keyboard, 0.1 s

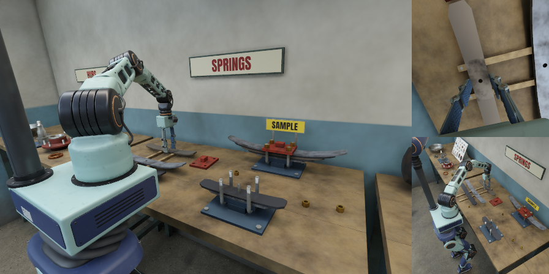R -226 394 1143, 0 100 -1, -54 -1 -84, 50. Base. Camera 431, -2 29 96, 100 6 0

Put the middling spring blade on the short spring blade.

> d5 r12 s8 x10
